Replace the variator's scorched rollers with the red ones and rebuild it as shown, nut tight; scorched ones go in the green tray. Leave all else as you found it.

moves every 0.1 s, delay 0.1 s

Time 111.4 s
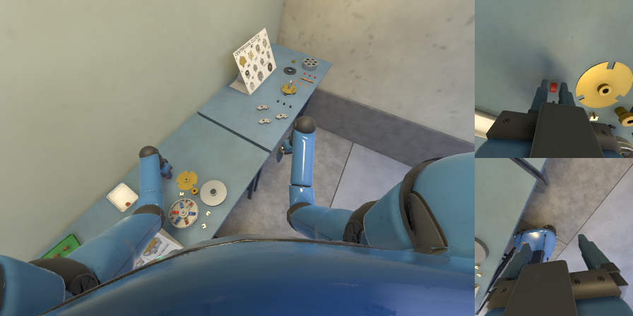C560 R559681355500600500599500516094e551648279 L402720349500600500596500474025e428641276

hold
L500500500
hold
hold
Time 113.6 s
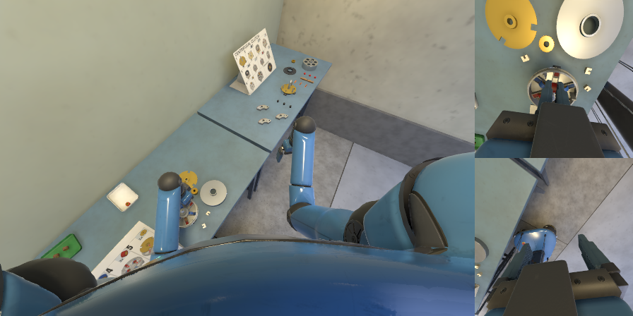C560 R559681355500600500599500516094e551648279 L439701307500600501583501444011e442651228

L500514500
L500509500
L500505500
L500503500
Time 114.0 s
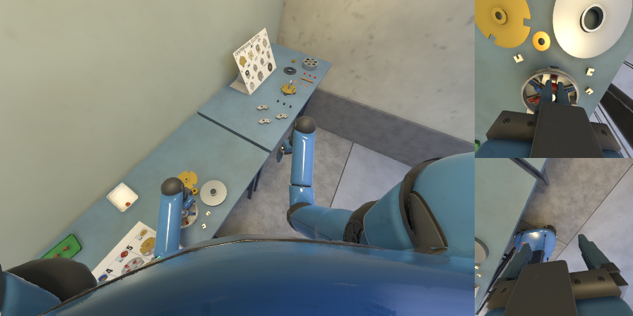C560 R559681354500600500599500516094e552648279 L440707305500600500583500444011e443651225

hold
hold
hold
hold
hold
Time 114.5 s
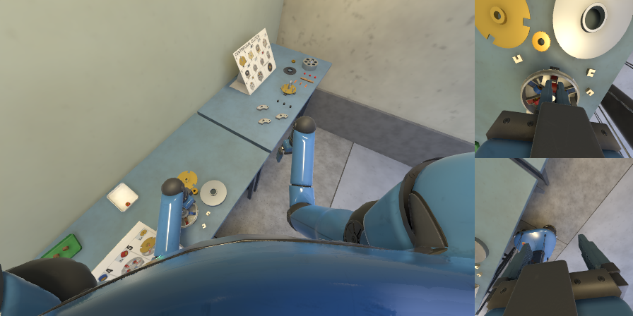C560 R559681355500600500599500516094e551648279 L440707306500600501583500444011e443651226

L500501499
L500503499
L499503500
L499501501
L498502502
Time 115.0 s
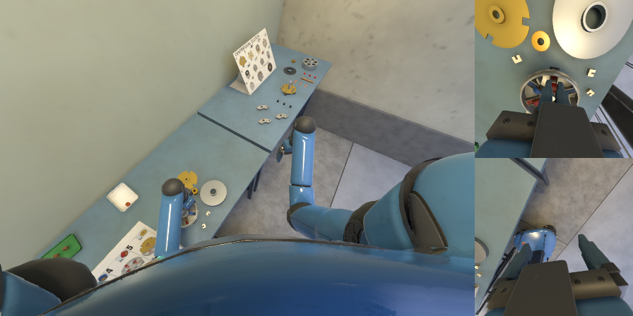C560 R559681355500600500599500516094e551648279 L440708306500600500583500444011e443651226

hold
L498503501500500500500
L500503500
L501503500
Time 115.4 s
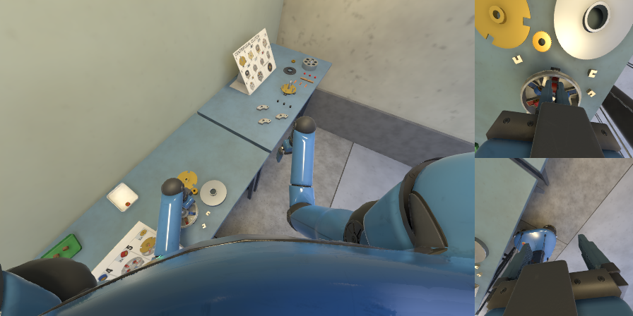C560 R559681355500600500599500516094e551648279 L439709306500600500583500444011e443651226

L501504500
L500503499
hold
L500500500
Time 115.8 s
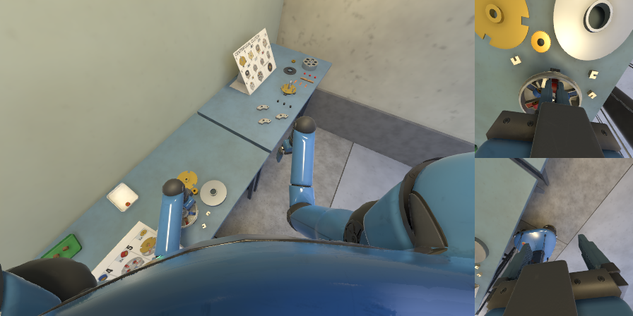C560 R559681355500600500599500516094e551648279 L439710306500600500583500444011e443651226

hold
hold
L500500500500500500510
hold
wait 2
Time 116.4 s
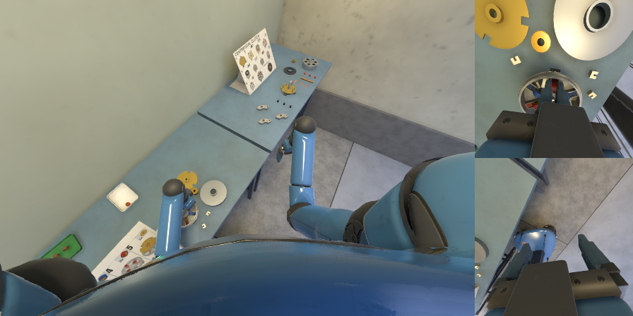C560 R559681355500600500599500516094e551648279 L439711306500600500583500444018e443651226

hold
hold
hold
L500496499
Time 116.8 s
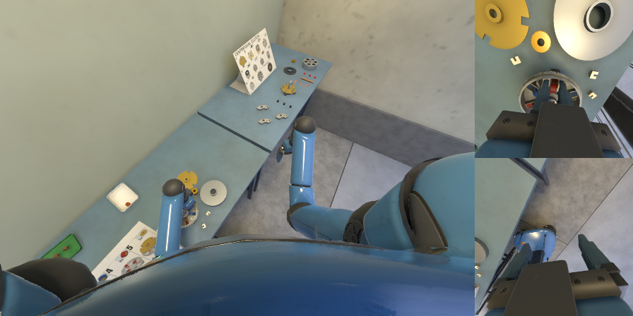C560 R559681355500600500599500516094e551648279 L439711306500600500583500444021e443651226

L500492499
L500487500
L500482499500499500503
L500478495500491500500
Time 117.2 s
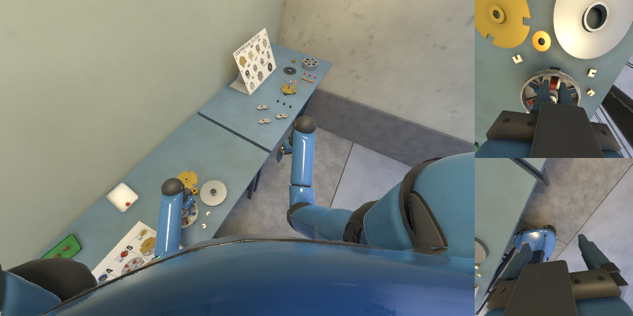C560 R559681355500600500599500516094e551648279 L439706306500600500583500444021e443651226

L499477489500481500500
L499480481500468500500
L498487476499458500500
L498498474499454500500
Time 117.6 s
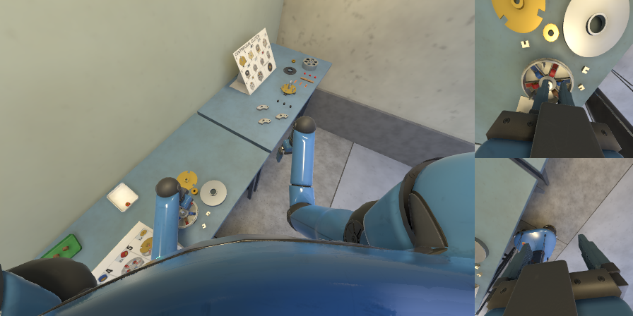C560 R559681354500600500599500516094e551648279 L439698301500600501595500470024e443651221

L498509474500455500500
L498518479500464500500
L499522486500475500500
L500522493500487500500
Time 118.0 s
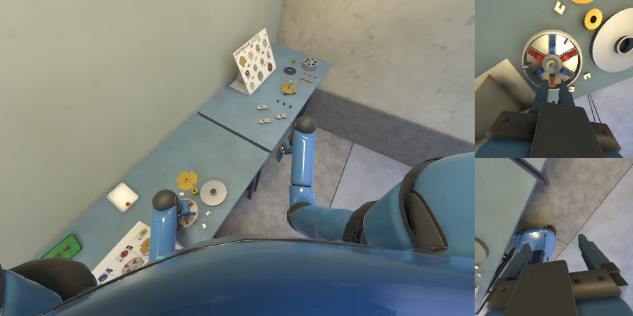C560 R559681355500600500599500516094e551648279 L438701291500600500595500532024e444648211

L500519498
L500514500
L500509500
L500505500
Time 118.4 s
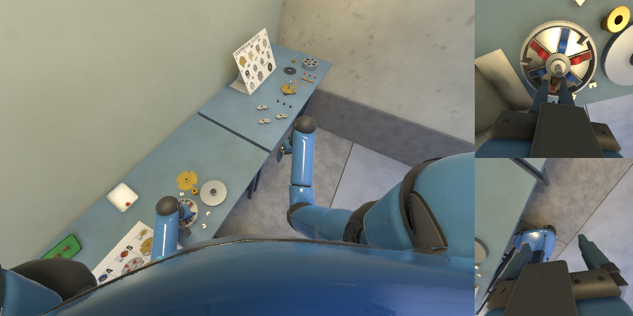C560 R559681355500600500599500516094e551648279 L438710289500600500590500543024e444648209

L500502500500500500476
L500501500
hold
hold
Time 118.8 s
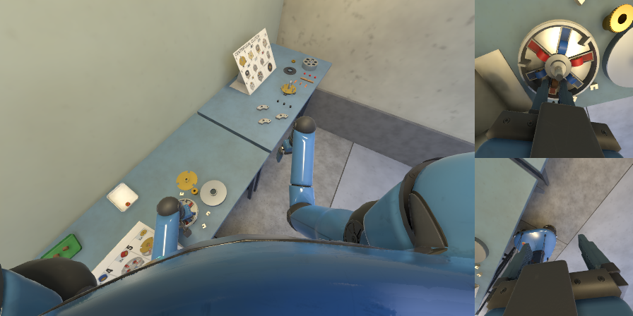C560 R559681355500600500599500516094e551648279 L438711289500600500590500543024e444648209

hold
hold
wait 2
L500497500
L500494500
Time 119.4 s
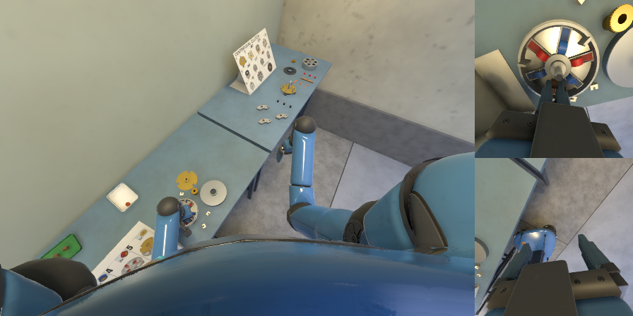C560 R559681355500600500599500516094e551648279 L438711289500600500590500543011e444648209

L500490500
L500486500
L500482500
L497479500
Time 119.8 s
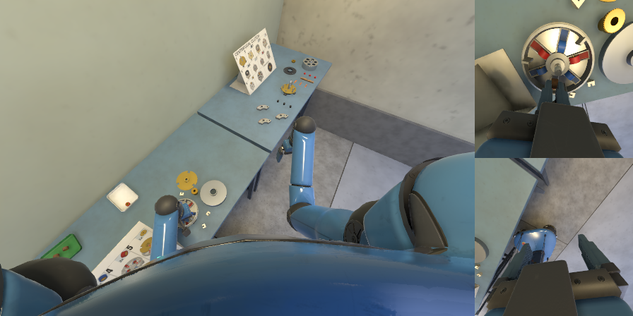C560 R559681355500600500599500516094e551648279 L438706289500600500590500543011e444648209

L484475503499504499500
L468471506497508499500
L455469507498510500500
L448468506500511501500
